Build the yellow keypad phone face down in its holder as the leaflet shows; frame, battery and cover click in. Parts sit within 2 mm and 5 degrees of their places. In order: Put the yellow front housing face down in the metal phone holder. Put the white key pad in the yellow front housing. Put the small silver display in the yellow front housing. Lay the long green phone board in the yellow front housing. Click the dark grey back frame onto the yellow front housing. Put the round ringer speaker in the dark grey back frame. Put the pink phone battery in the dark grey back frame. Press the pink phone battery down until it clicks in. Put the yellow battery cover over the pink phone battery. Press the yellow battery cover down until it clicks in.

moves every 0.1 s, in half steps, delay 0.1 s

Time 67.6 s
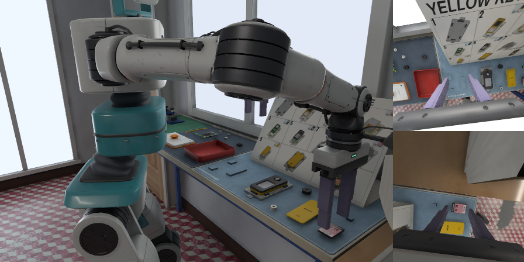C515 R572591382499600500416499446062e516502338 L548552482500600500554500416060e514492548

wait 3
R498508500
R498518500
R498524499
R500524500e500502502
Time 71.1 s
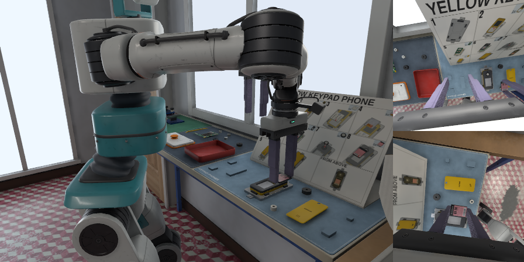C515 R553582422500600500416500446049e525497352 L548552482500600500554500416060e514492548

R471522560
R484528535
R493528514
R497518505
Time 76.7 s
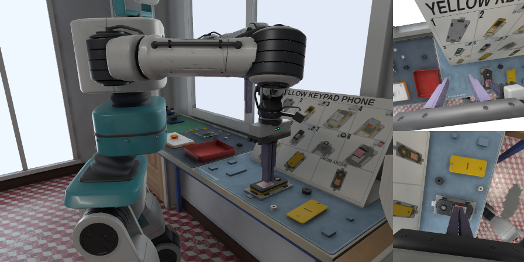C515 R549587431500600500423500436003e530500362 L548552482500600500554500416060e514492548

R525486459500436500540
R530496454500432500539
R530500452500430500500
R530500454500428500500
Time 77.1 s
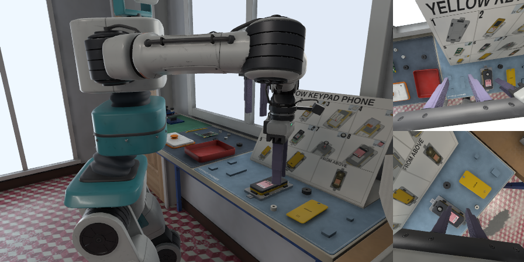C515 R555586423500600500458500409045e528499356 L548552482500600500554500416060e514492548

R530500454500426500500
R532500453500426500500e489494478 Le500502500
R530502452500428500500
R530502454500430500500
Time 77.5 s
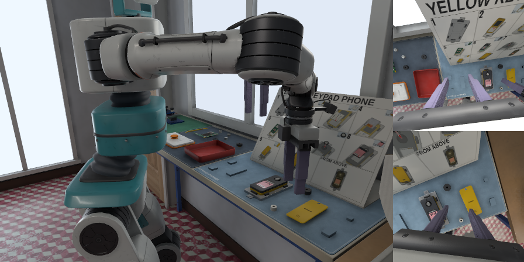C515 R561586412500600501513501401063e524498350 L548552482500600500554500416060e514492548

R527508459498436500500
R523516466498446499500
R513524478500466498500
R505528488500484500500
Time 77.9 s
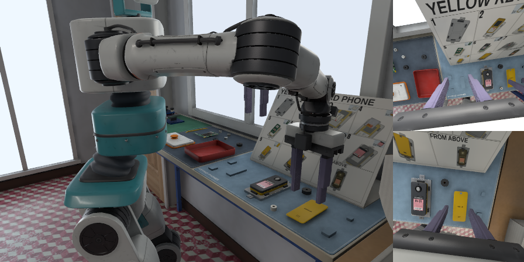C515 R567588404500600500554500416063e522500347 L548552482500600500554500416060e514492548

R503518495500494500500
R500506500
hold
hold
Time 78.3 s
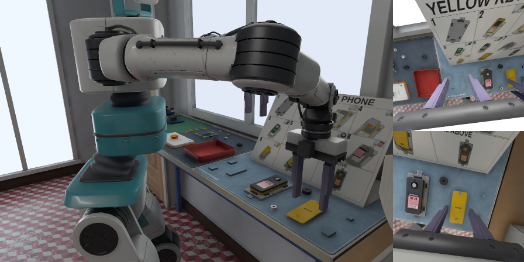C515 R567591403500600500558500418063e522501347 L548552482500600500554500416060e514492548

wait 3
R500510500
R498518500500498500500
R498524500
R500524500
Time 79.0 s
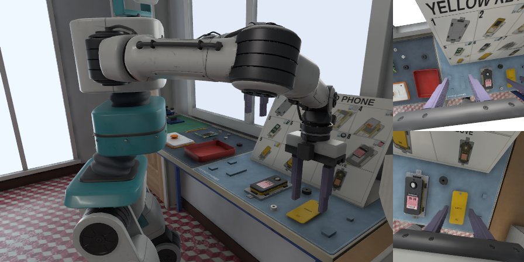C515 R567593403500600500558500419063e522502347 L548552482500600500554500416060e514492548

R500520500
R500512502
hold
hold
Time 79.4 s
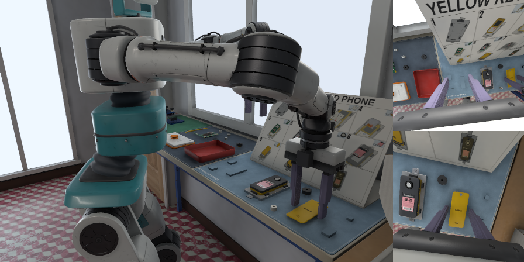C515 R567597403500600500558500419063e523504348 L548552482500600500554500416060e514492548

R500500498500500500484
hold
hold
hold
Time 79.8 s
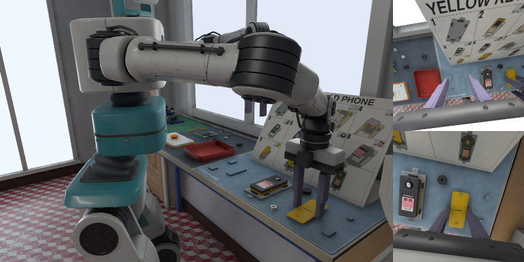C515 R567597403500600500558500419049e523504348 L548552482500600500554500416060e514492548

R500500500500500500497
hold
R500500500500500500497
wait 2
R499478502
R497454505
R494446516
R486452528e506472509 Le500502500
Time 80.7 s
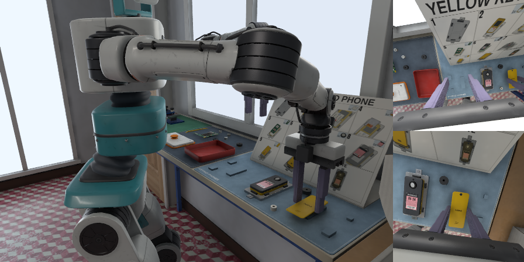C515 R567593403500600500558500419049e522502347 L548552482500600500554500416060e514492548

R476470547500502500500
R466490566500504500500
R458500584500504500500
R452502594500504500500
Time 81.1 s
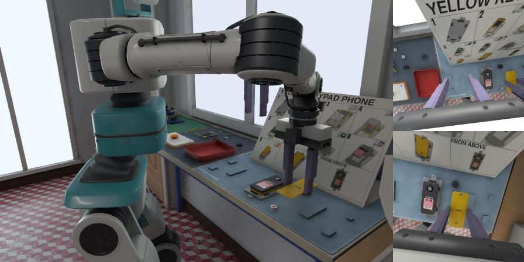C515 R562586413500600500557500418049e525498351 L548552482500600500554500416060e514493548

R453502587500504502500
R461504571500504502500
R476514547
R488522526
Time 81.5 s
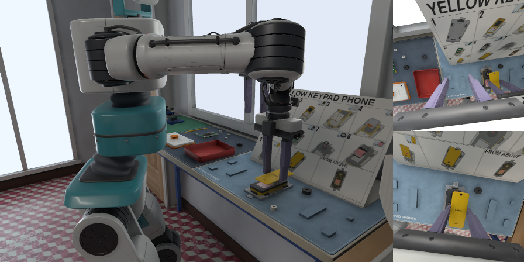C515 R551587433500600500554500416049e531500365 L548552482500600500554500416060e514493548

hold
R498504500
R500500500
hold
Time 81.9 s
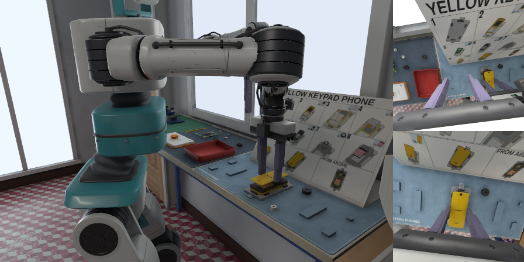C515 R550589435500600500554500416049e531501366 L548552482500600500554500416060e514493548

hold
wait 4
R502506500
R502514500
R500516500
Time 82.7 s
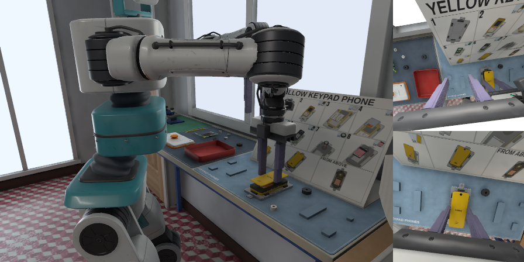C515 R550591435500600500554500416049e531502366 L548552482500600500554500416060e514493548

R500514500500500498500
R500512500
R500508500
R500504500
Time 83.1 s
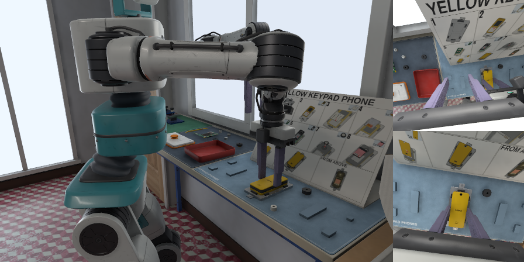C515 R550593435500600500554500416049e531503366 L548552482500600500554500416060e514493548

R500504500500500500508
hold
hold
hold
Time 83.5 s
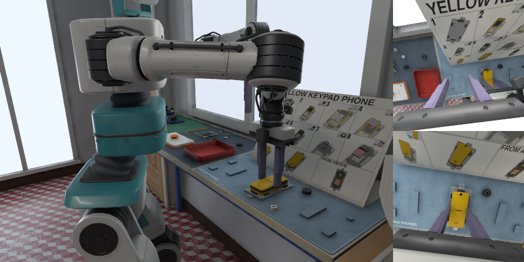C515 R550593435501600500554500416049e531503366 L548552482500600500554500416060e514493548

hold
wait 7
R500500500500500500490
hold
hold
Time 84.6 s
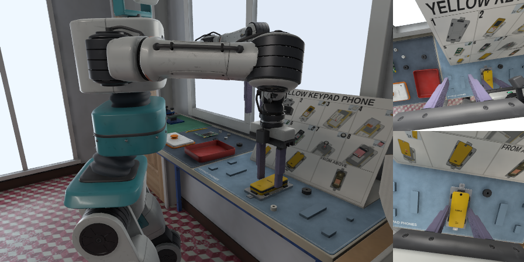C515 R550593435500600500554500416057e531503366 L548552482500600500554500416060e514493548

hold
R500500500500500502497
hold
R500500500500500500500
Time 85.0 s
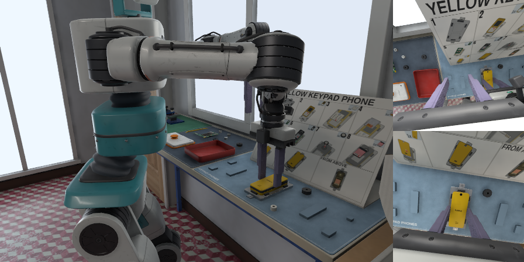C515 R550593435500600500554500416049e531503366 L548552482500600500554500416060e514493548

hold
hold
R503476495e499480496 Le500500500
R507452488
R516450472
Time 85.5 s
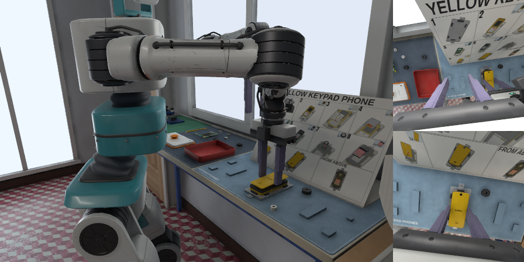C515 R551588434500600500554500416049e531500365 L548552482500600500554500416060e514493548

R527462450
R545476423
R555488405
R560492397
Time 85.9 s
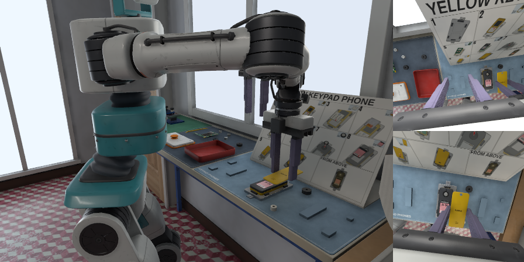C515 R559582421500600500554500416049e528497357 L548552482500600500554500416060e514493548

R561494395
R555494405
R546496417
R535496438
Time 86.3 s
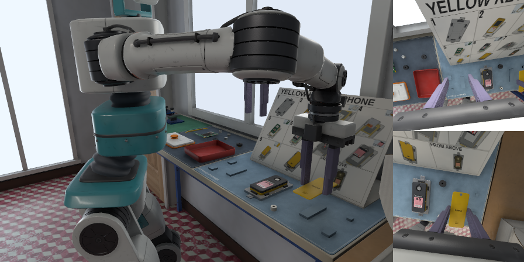C515 R571581399500600501554501416049e522498346 L548552482500600500554500416060e514493548

R523498459e497492495
R512498481e500490500
Re500498500
hold
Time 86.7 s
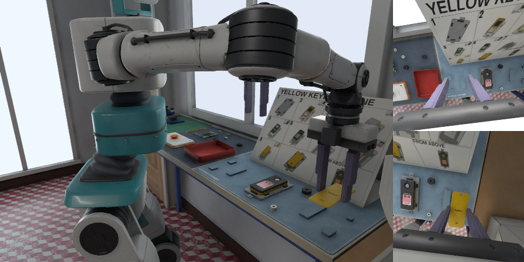C515 R575580392500600500554500416049e520497344 L548552482500600500554500416060e514492548

R500500500
hold
hold
R489502521
R475502543
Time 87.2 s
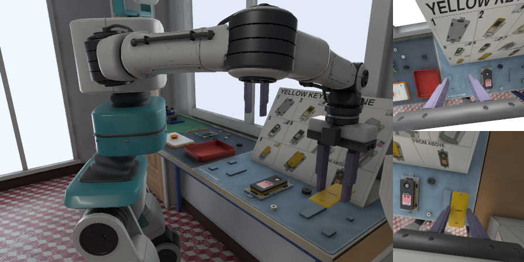C515 R574581393500600500554500416049e520497344 L548552482500600500554500416060e514493548

R462502567
R453504585
R445506595
R443506598
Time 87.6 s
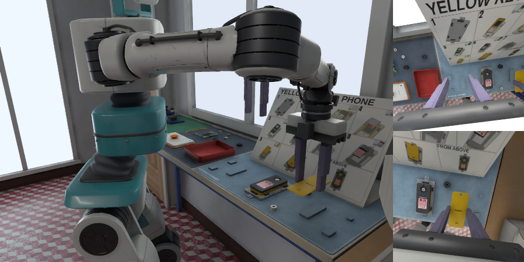C515 R566581408500600500554500416049e523497348 L548552482500600500554500416060e514493548

R445504595e527494553
R448506591
R455514577
R464526558
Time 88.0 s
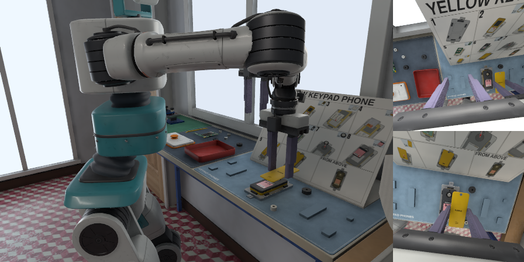C515 R554583429500600500554500416049e529497359 L548552482500600500554500416060e514493548

R481530533
R493530514
R499520502
R500506500
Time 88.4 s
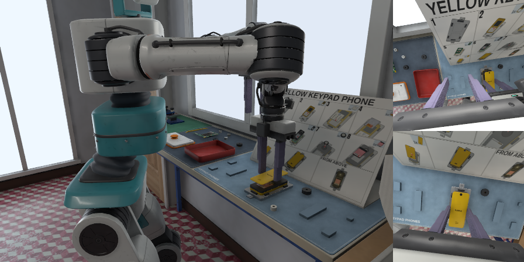C515 R550589435500600500554500416049e531500366 L548552482500600500554500416060e514493548

hold
hold
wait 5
R500502500499500502500
R500506500497500503500
